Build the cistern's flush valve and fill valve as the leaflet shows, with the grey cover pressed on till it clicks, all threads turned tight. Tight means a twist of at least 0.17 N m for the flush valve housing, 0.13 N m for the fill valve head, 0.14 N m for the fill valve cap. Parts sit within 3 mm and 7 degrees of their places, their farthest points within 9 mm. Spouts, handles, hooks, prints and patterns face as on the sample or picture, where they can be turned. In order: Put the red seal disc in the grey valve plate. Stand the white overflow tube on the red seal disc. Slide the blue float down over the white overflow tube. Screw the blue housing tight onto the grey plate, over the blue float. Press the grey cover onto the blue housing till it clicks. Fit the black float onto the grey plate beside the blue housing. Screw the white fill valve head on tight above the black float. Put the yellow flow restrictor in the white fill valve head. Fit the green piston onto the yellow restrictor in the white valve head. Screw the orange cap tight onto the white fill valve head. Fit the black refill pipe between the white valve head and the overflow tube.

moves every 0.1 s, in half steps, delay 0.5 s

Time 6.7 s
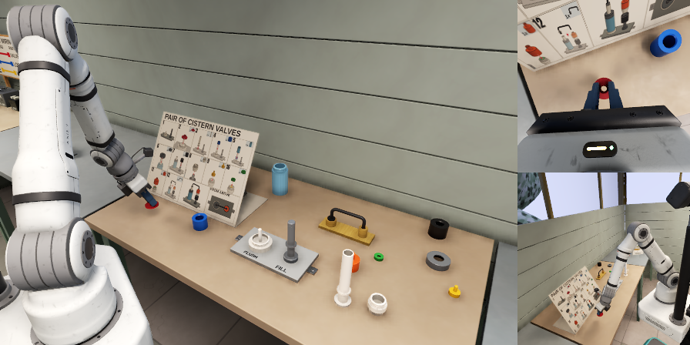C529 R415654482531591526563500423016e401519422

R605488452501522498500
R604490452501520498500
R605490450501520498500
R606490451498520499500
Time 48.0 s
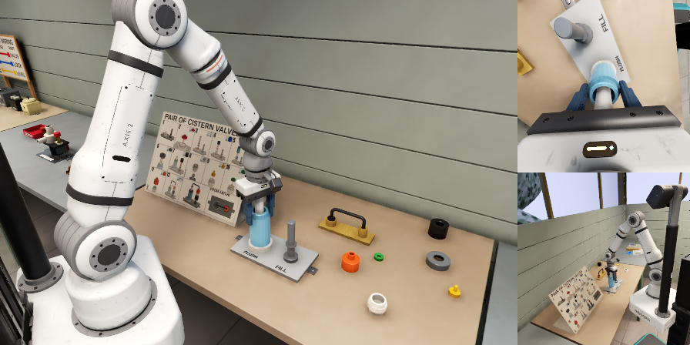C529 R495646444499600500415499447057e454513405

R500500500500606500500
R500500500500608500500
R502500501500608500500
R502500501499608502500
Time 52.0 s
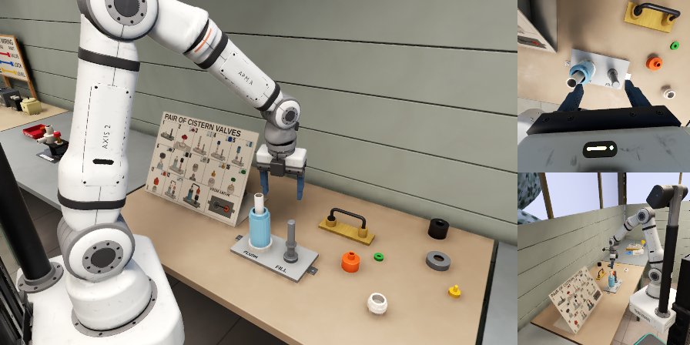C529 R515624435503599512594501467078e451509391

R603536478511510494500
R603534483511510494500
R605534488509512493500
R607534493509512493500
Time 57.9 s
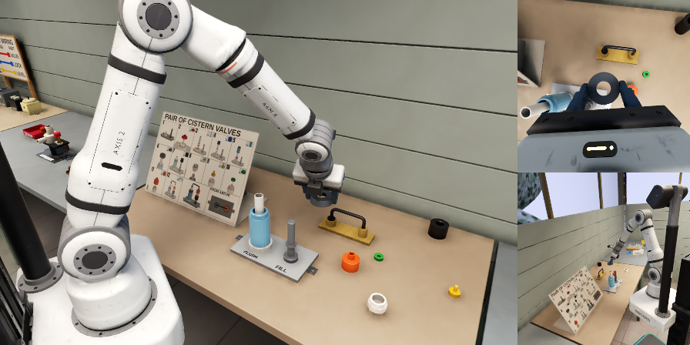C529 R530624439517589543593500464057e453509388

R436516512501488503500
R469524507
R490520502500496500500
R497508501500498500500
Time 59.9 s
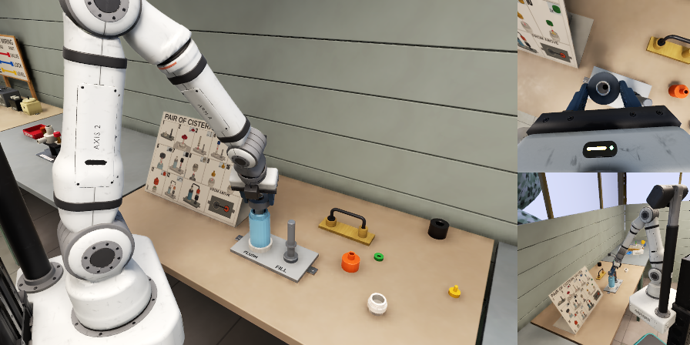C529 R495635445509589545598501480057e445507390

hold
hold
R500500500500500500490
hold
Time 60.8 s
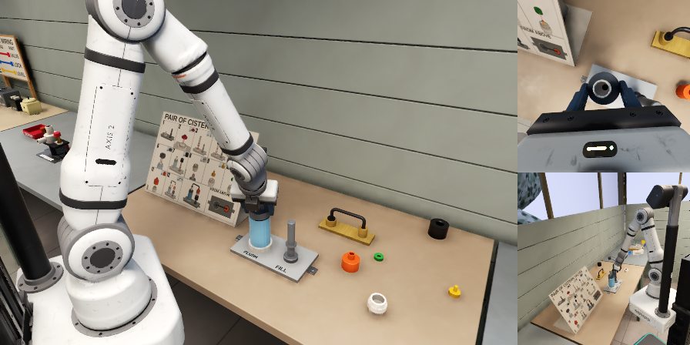C529 R495640445509589545598500480057e449508393

R501508503497500501500
R501514503
R501516503
R503520503
R502524505497500501500
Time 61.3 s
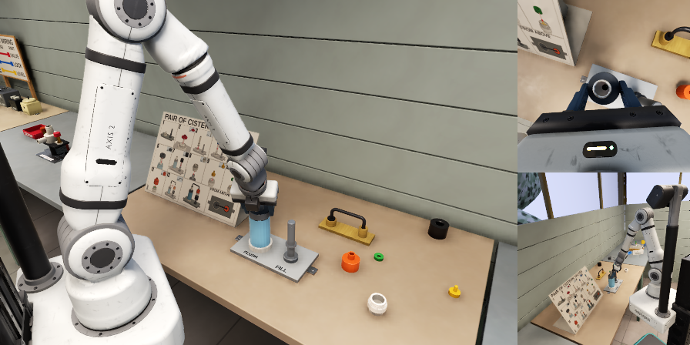C529 R495640445509589545598500480056e450508393

R502526505
hold
hold
R501516503
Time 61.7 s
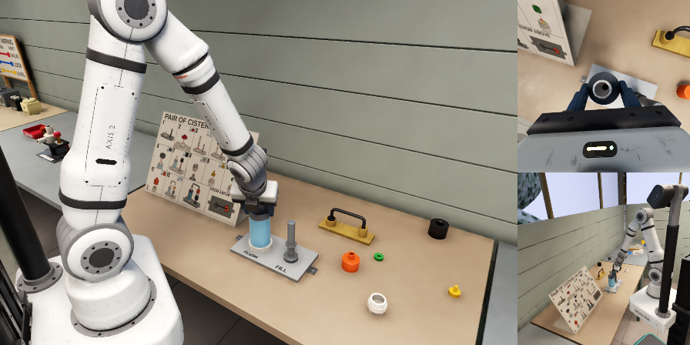C529 R495641445509589545598500480056e450508393

R502508501500500500516
R502506501
hold
hold
hold
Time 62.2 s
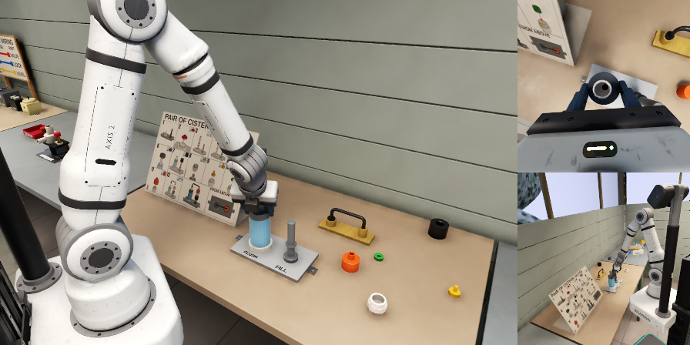C529 R495641445509589545598500480056e450508393

R498498499
R500496500
R500484500
R500466500
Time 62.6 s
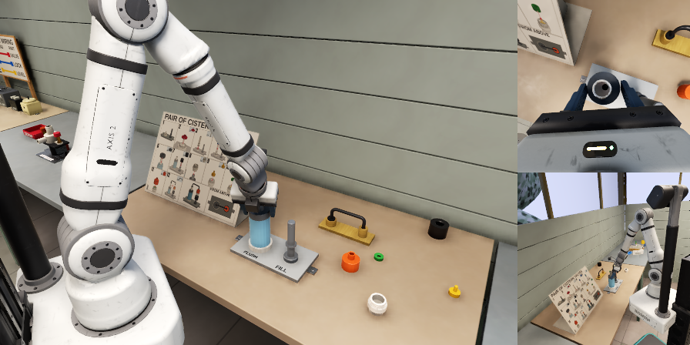C529 R495642445509589545598501480072e450509394

R500442500
R500428500500500500497
R503434499500502500500
R511450500502504501500
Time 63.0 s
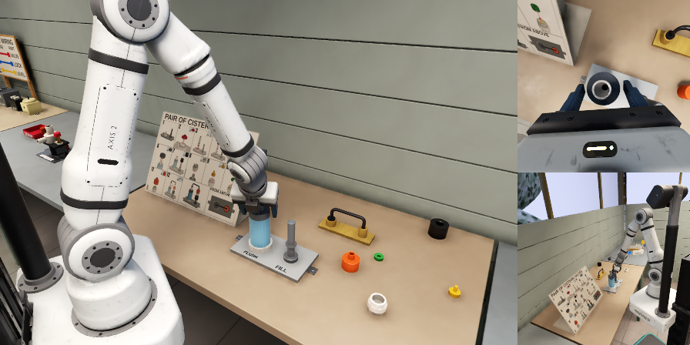C529 R495641445509589545598500480072e449508393

R542474504502508501500
R572492509503512499500
R597510511503514499500
R609516509503516499500
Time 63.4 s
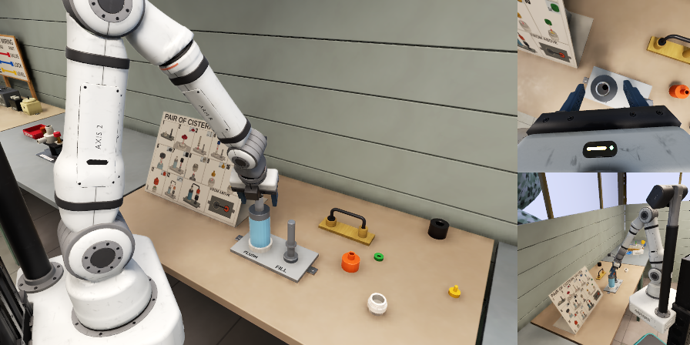C529 R495629445509589545598500480072e438505386

R615520510503516499500
R615522510505516498500
R615524510505516498500
R615524510503516497500
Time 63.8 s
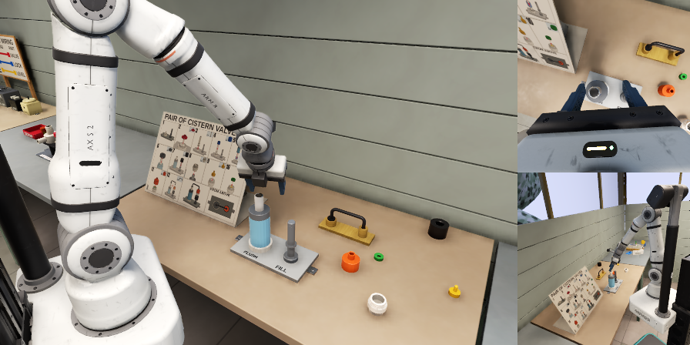C529 R506624446512588546596500474069e444506388

R615526510503516497500
R615526510503516497500
R615526510503516497500
R615526510503516497500
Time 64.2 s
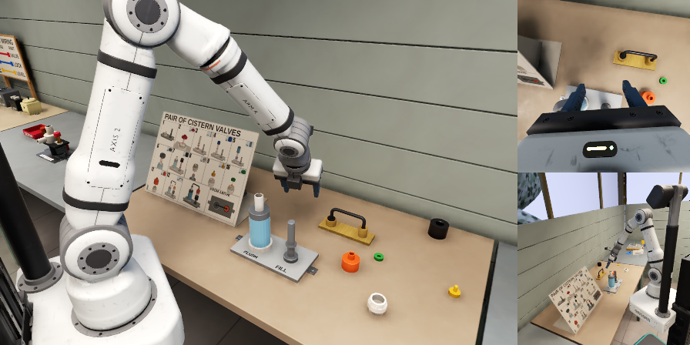C529 R530629448518587546593501463069e461513393

R615526511503514497500
R615526511503514497500
R615526510502516496500
R615528510502516496500
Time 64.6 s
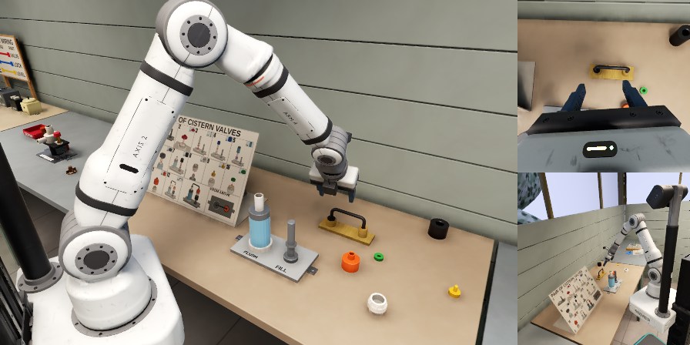C529 R554634450524586546588501453069e477523397

R615528511503516497500
R615530510503516497500
R615530510503516497500
R613532511504516495500
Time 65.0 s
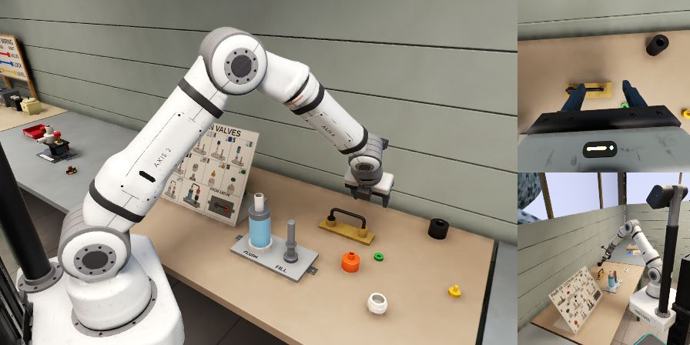C529 R578640452529585545583501444069e492536401

R608534511502516494500
R598536509502514496500
R571534506502512496500
R542528504503508497500
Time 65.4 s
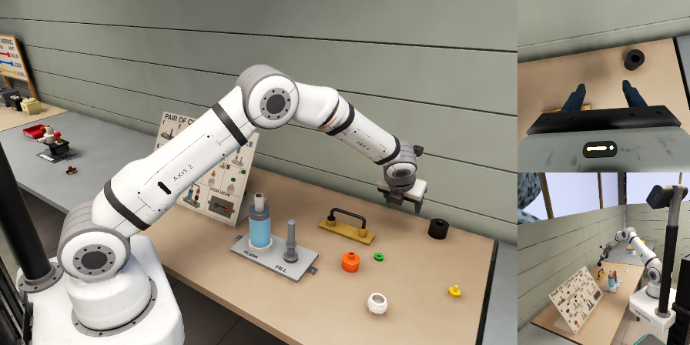C529 R602646454535584542576501435069e505555403

R516512504
R504502502501502498500
hold
hold
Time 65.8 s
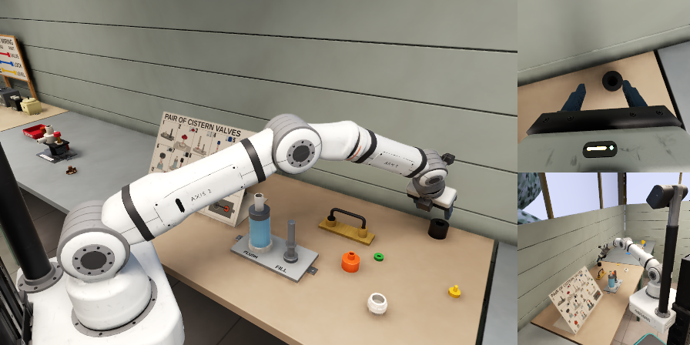C529 R623654456541582539569500427069e515581405

R500512500
R500524500
R498538499
R499542497
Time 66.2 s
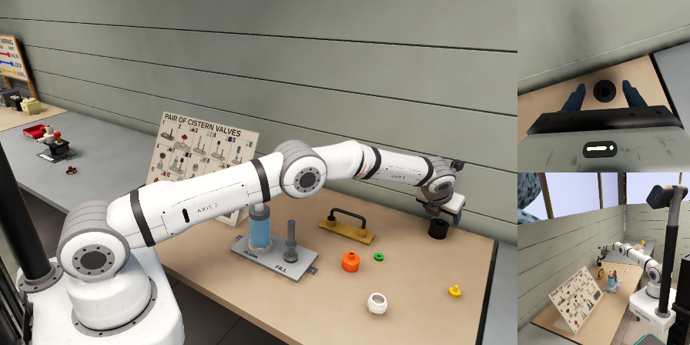C529 R627656456543581539566500425069e515585405

R497538497
R498530499
R498516499
hold
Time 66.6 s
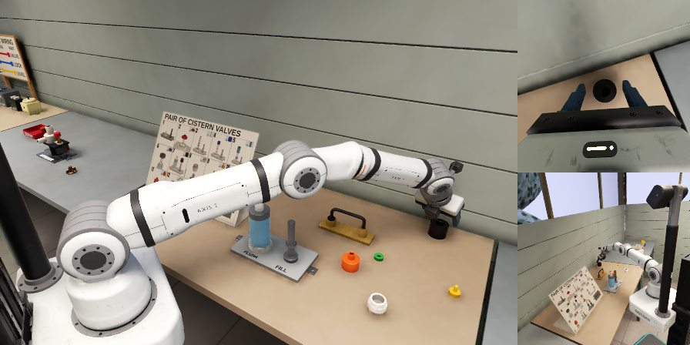C529 R627660456543581539566500425069e516588406

R500498500
R500498500500500500478
hold
hold
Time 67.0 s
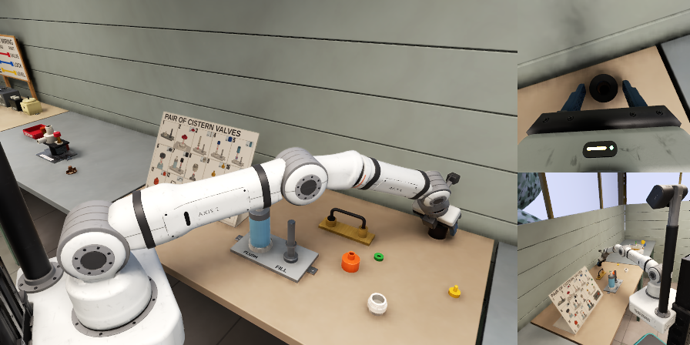C529 R626667456543581539566500425069e516591406

hold
hold
hold
hold
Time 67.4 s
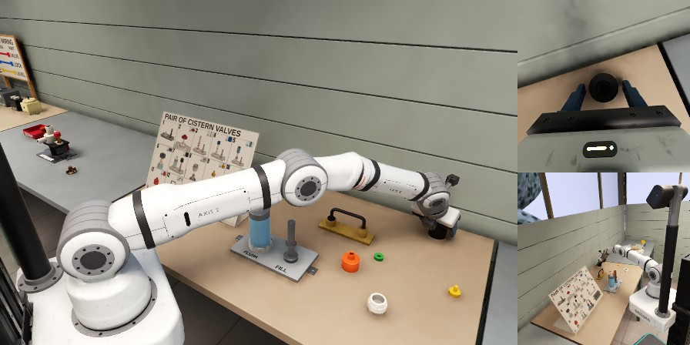C529 R626667456543581539566500425069e516591406

hold
R500486500
R496470500500498500500
R478448495500494500500
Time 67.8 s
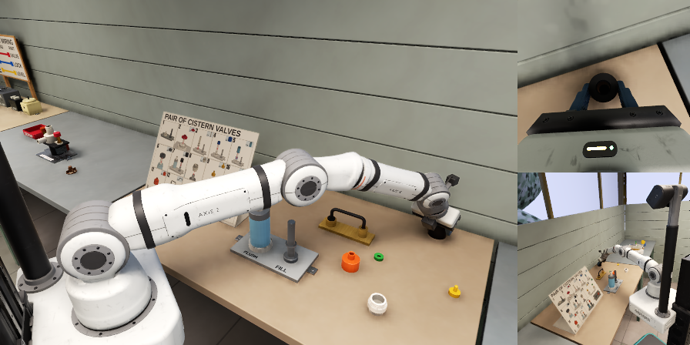C529 R626667456543581539566500425049e516591406

R456436490500492500500
R435426484500492500500
R421426482499492502500
R416428482499490502500
R415430481500490500500
R411434480500490500500
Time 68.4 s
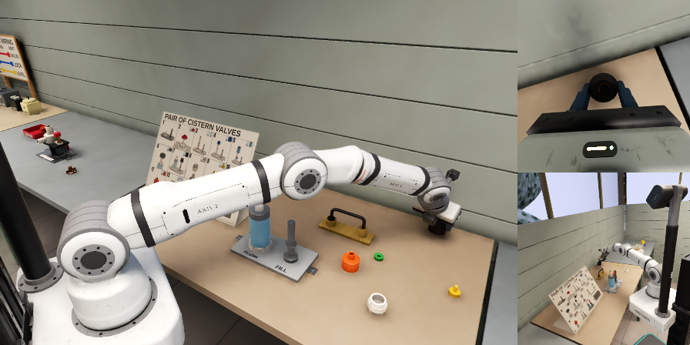C529 R624660455542581540568500427049e514577404

R409434479499490502500
R409440479499488502500
R407444478499488502500
R403450477499490502500
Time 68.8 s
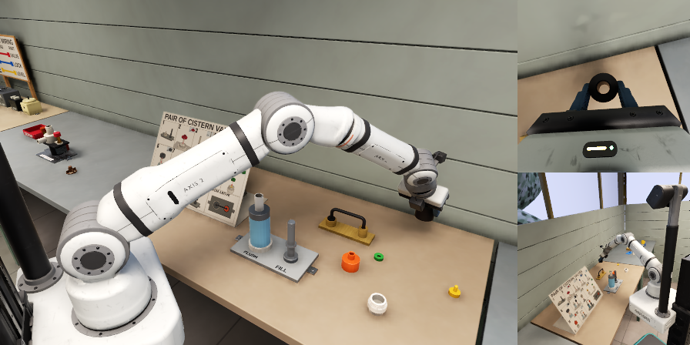C529 R607644452540581543573500431049e503551401

R399456477499490502500
R396466478500488500500
R395472477502488501500
R393482475501490503500
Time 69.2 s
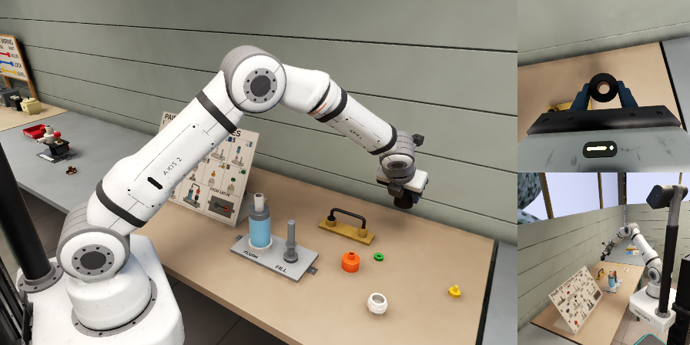C529 R588631447537581545578500437049e489532396

R392490474499490502500
R391500476499490502500
R393508477500490500500
R393516477500488500500
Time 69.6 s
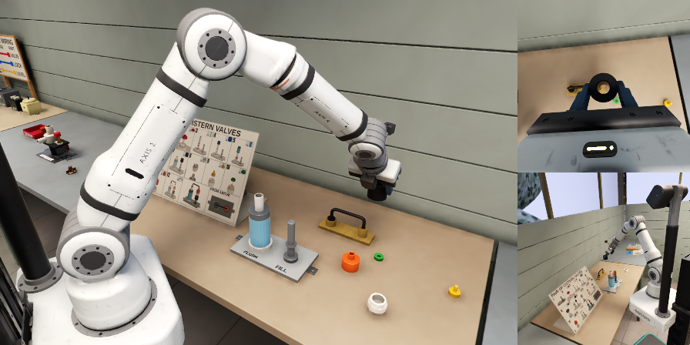C529 R567622443533581548582500443049e473518391

R395520477499488502500
R399526477499490502500
R411530480499490502500
R438530487500492500500
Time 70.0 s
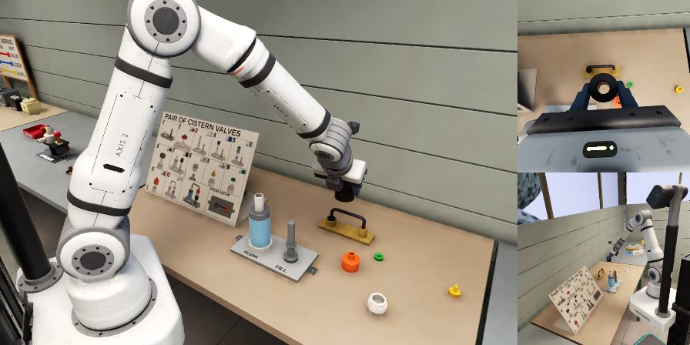C529 R544621437530581550586500449049e458510386

R466526492502494501500
R486516496
hold
hold
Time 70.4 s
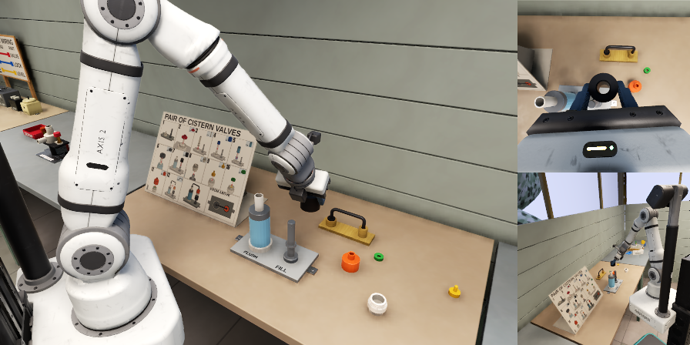C529 R522625432526581552590500456049e448507383

hold
hold
hold
R500506500
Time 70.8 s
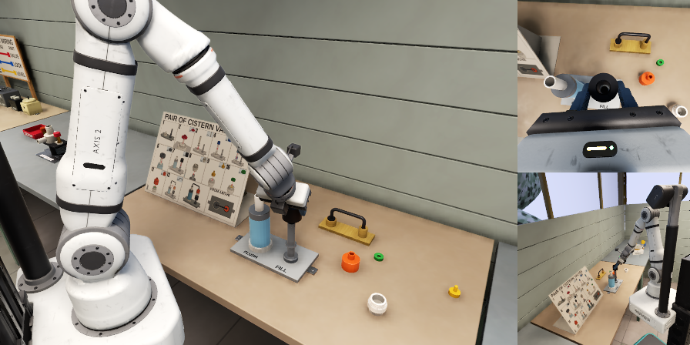C529 R516629431524581554591501459049e449507383

R502512501
R502516501
R500518500
R498522499
R500530500
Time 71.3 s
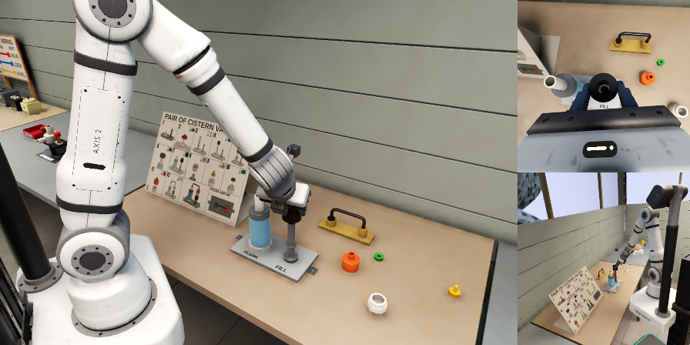C529 R516630431524581554591501459049e449507383

R500544500
R500554500
R500558500
R500554500
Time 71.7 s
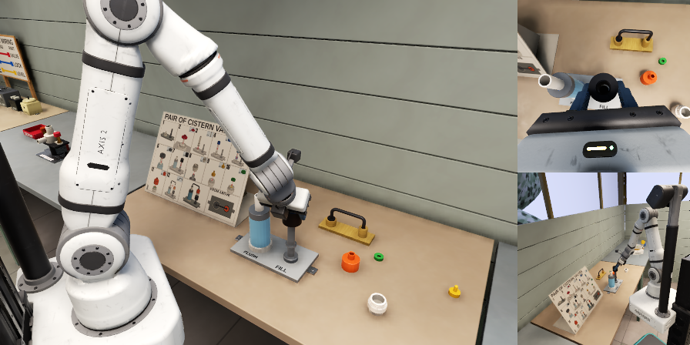C529 R516634431524581554591501459049e453508384

R500542500
R500526500
R500510500
hold
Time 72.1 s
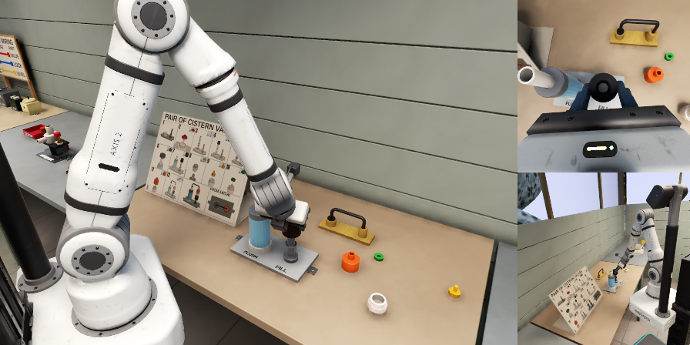C529 R516644431523581554591501459049e463512388

R500500500
hold
R500500500500500500514
hold
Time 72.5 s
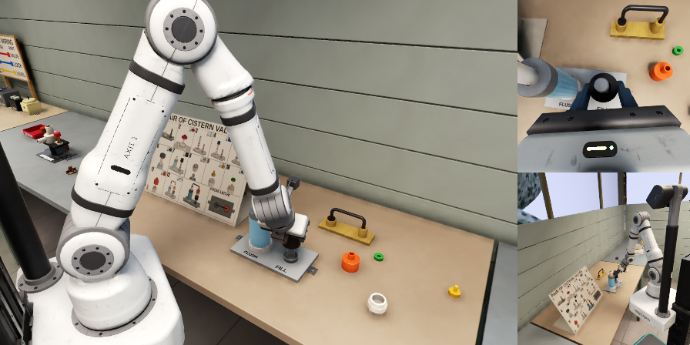C529 R516650431523581554591501459049e469516389

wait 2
R500498500
R500486500
R500468500
R498446499
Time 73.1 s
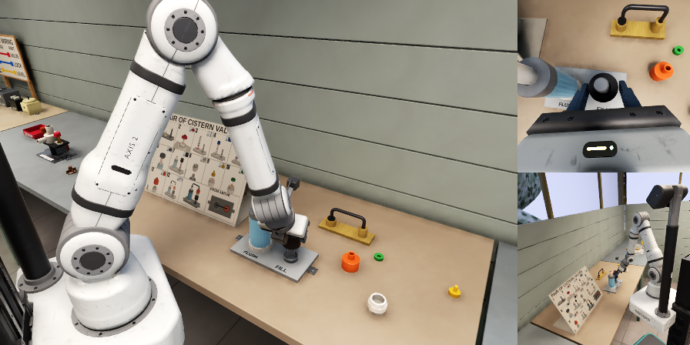C529 R516650431524581554591501459063e469516389

R501430498498498499500
R501432498493490495500
R505446493487478490500
R521472481477462482500
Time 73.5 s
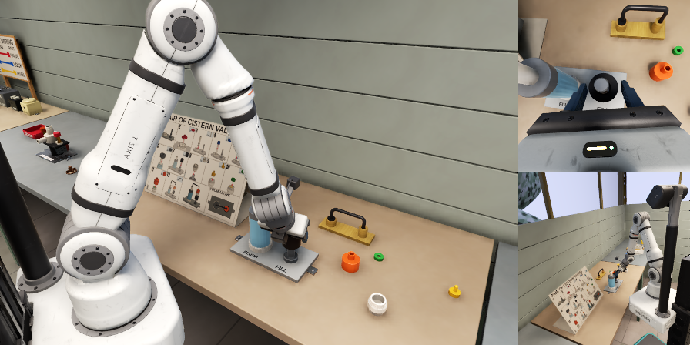C529 R516649431523581554591501459063e466514389

R539494464469446476500
R553514451465434474500
R561522443463426474500
R565530438464424476500
